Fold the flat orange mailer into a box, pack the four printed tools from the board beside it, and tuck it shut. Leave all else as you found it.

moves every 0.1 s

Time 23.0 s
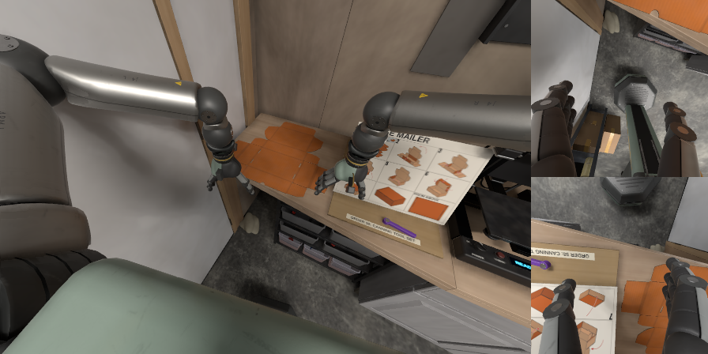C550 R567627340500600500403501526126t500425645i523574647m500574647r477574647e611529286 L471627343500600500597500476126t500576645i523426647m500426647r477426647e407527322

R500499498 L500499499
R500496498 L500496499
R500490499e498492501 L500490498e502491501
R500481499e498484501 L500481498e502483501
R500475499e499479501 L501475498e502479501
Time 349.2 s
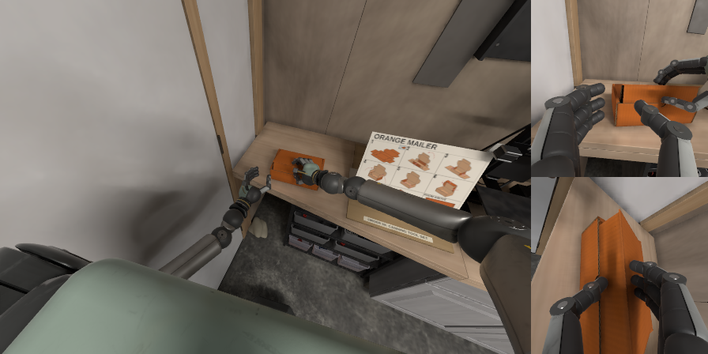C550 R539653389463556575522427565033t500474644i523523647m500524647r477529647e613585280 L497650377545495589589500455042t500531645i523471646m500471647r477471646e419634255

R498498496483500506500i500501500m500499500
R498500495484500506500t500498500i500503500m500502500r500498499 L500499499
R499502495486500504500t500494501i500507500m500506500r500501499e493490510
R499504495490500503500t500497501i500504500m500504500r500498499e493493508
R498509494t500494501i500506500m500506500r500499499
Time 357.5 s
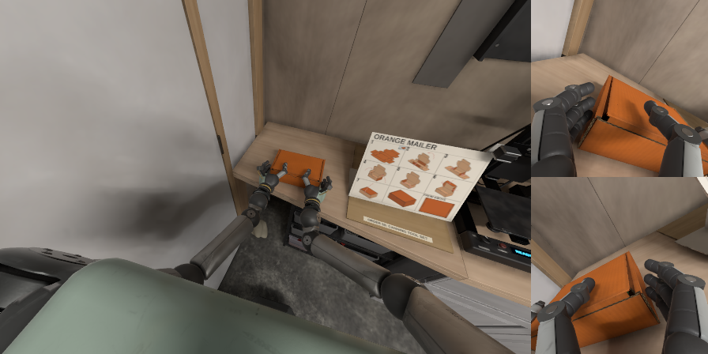C550 R561659383529507595586542471072t500454645i523544647m500544647r477547647e584624262 L514657399535507593586458471072t500546645i523456646m500456647r477452646e448637269

R498499500r500497500 Lr500505500
hold
Rr500496500 Lr500507501
Rr500495500 Lr500508501
R498499500 L502500498
R496499500r500494500 L504499497499500499500r500509500
R497496501497500502500r500493500 L505496498497500500500r500509500
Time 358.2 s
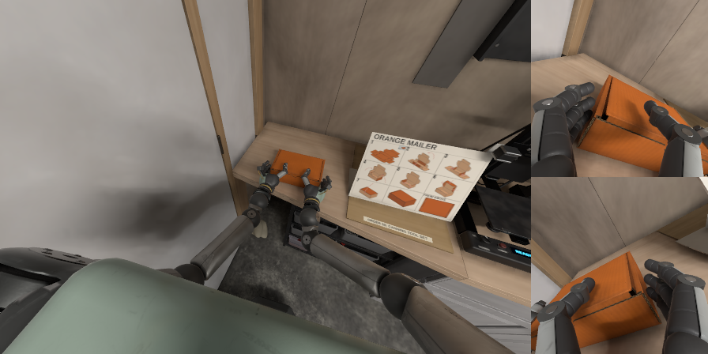C550 R560659383529507595586541470072t500454645i523544647m500544647r477548646e583624262 L515657399535507594586458471072t500546645i523456646m500456647r477452647e448637269

R498491501494500503500 L504491499493501501500r500511500
R498484502491499505500r500491500 L504484501489501503500r500512500e496499507
R498480503487499506500r500489500 L504480502487500504500r500513499e498498511
R499477505485500506500r500488500 L505477504485500504500r500514499
R499476507484500506500r500487500e508495502 L506477505483501505500r500514499
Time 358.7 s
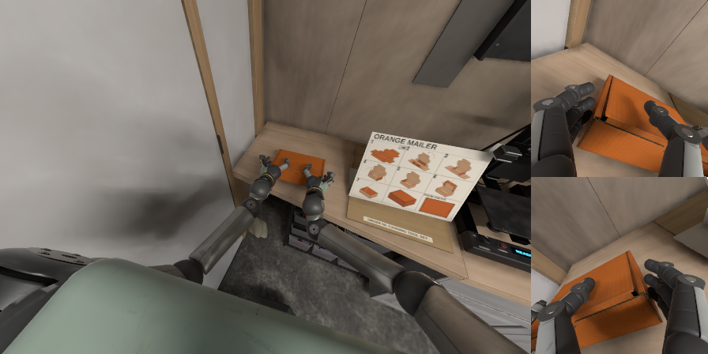C550 R561652385529528591583541461072t500454645i523544647m500544647r477549646e592621263 L515650401533528590589459480072t500546645i523456646m500456647r477452647e447636273

R500477508483499507500r500486500e499500500 L506478507482501505500r500515499
R500479509483499508500r500485499e489504501 L506480507482501505500
R501481510483499508500r500484499e481504507 L507481508482501505500r500516499
R501482511483499507500r500483499 L508483509481500505500
R502484512483500507500r500483499 L508485510482500505500r500517499
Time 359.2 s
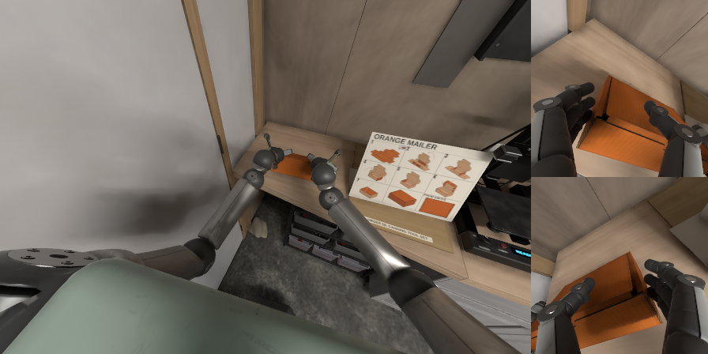C550 R563643390524559577579535449072t500454645i523544647m500544647r477549646e587621265 L517642406529559576593464492072t500546645i523456646m500456647r477452646e456630287

R502486513483500507500r500482499 L509486511482501506500
R501489512484500507500r500482499 L508489510483501505500r500518499
R500491511486500506500r500481499 L508491509485500504500
R499493509489500505500r500481499 L507493506488500503500r500518498
R498494507492500504500r500480499 L506494504491500502500r500519498
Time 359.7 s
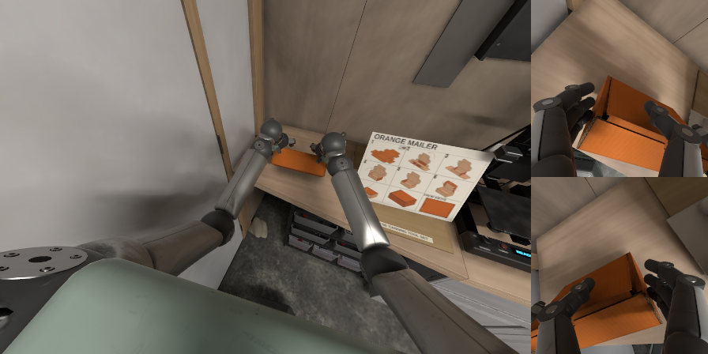C550 R565639396517580557576526440072t500454645i523544647m500544647r477548646e572616276 L519638412522580556596473501072t500546645i523456646m500456647r477453647e468618301

R497496503495500503500r500480499 L506496500494500501500
Rr500479498 Lr500520498
Rr500478498 Lr500521498
R495496500501501501500
R495497500r500477498 Lr500522498
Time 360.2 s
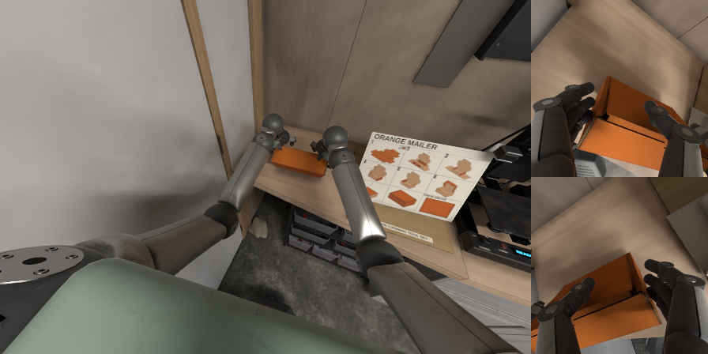C550 R566639397515583553576525439072t500454645i523544647m500544647r477547646e570614279 L519637413521583552597475501072t500546645i523456646m500456647r477453646e470615304

hold
Rr500476498 Lr500523498
R495498499502501501500 L503499497501499499500
R494498497505501500500r500475497 L502499494503499498500r500524497
R493500493508501499500 L501501490507499496500
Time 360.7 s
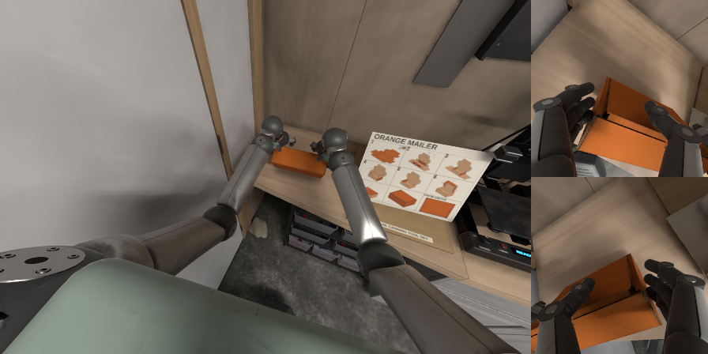C550 R565639396516581556576526440072t500454645i523544647m500544647r477546646e571615277 L519637412522581555596474500072t500546645i523456646m500456647r477453647e469616303

R492502490512501497500r500475497 L500502487511499495500r500524497
R491504487516501496500 L499505485514499494500r500525497
R490508487518500496500r500476497 L499508484516499493500e475524471
R489510487519500495500r500476497 L499510484518499492500e471522470
R489511487519500495500e523504482 L500512484518499492500r500524497e473519470
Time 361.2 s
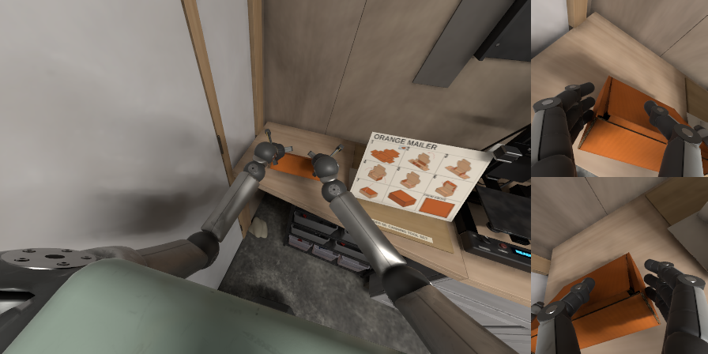C550 R564642391523563574578533448072t500454645i523544647m500544647r477545646e585621265 L517641407527562573594467493072t500546645i523456646m500456647r477455646e456629289

R489512487518500496500 L500513484517500492500e478516471
R489514488518500496500 L500515485518500492500r500524497e482513472
R490515490519500495500 L501515486518500492500e486510475
R491516491518500495500 L502516487516500493500r500524497
R491517492517500496500 L503517489515500493500r500524497
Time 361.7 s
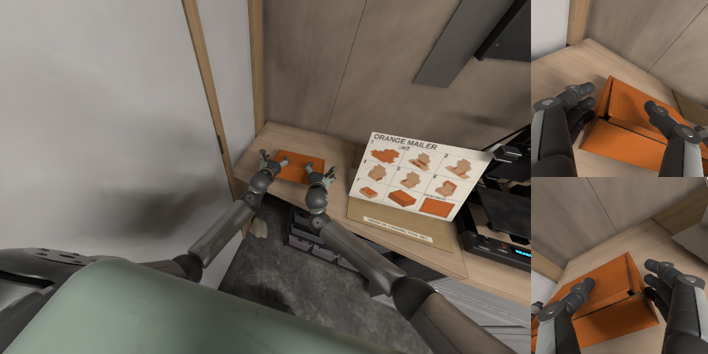C550 R562651385529530591583539461072t500454645i523544647m500544647r477544646e590623259 L515650401533530589590460480072t500546645i523456646m500456647r477456646e446635275

R492516494516500497500 L503517491514500493500r500524497
R492514495514500497500 L504516491513501494500
R492512496511499498500r500478498 L505513492511501495500
R492509497509499499500 L505510493508501495500
R493505499507499500500e489501505 L506506494505501496500r500522497
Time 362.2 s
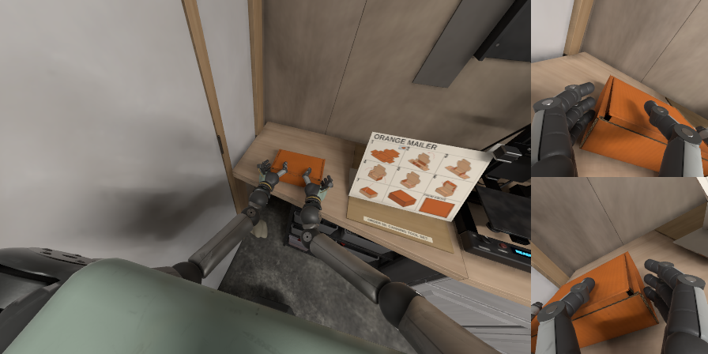C550 R561658383530510595586541468072t500454645i523544647m500544647r477543647e582627258 L514657399534509593587459472072t500546645i523456646m500456647r477457647e446636270

R493503499504499500500 L506503495503501497500
R493500500502499501500r500479497
hold
Lr500521497
Rr500480497
R495497500t500498500i500502500m500502500r500482498 L505498497t500502500i500498500m500497500r500519498
R498497499501498502500r500483498 L502498498r500518498
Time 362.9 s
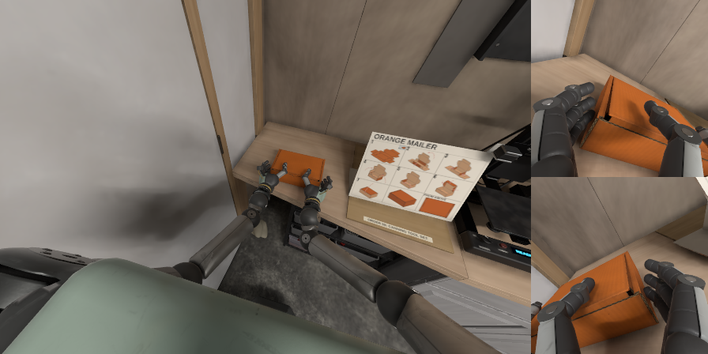C550 R561659383530508595586540469073t500454645i523544647m500544647r477543647e581627258 L514657399534507594587459471073t500546645i523456646m500456647r477457647e447636270

R501498498501497501500i500502500m500502500r500484498 L499499499500501499500m500498500
R503500496500498497500r500485498 L497501499501501503500r500516498
R503502496498498493500r500488499 L496502499502501506500r500512498
R502503497498499492500r500493499 L497503499503501507500r500507499
R501503498498499492500r500497500 L498503499504501508500r500503500
